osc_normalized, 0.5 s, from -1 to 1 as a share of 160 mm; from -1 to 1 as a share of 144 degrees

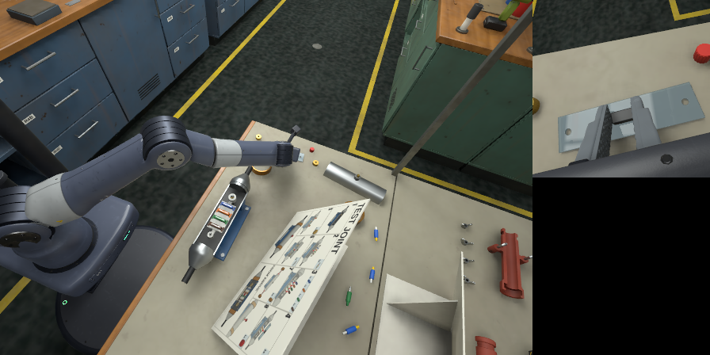R 524 587 20, -7 69 -72, 100 10 0, 23. Base. Camera 620 -65 785, -13 55 -83, 94 34 8

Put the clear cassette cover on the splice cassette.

[-0.002, 0.001, 0.211, 0.000, 0.001, 0.000, 0.62, 0.000, 0.000, 0.000]
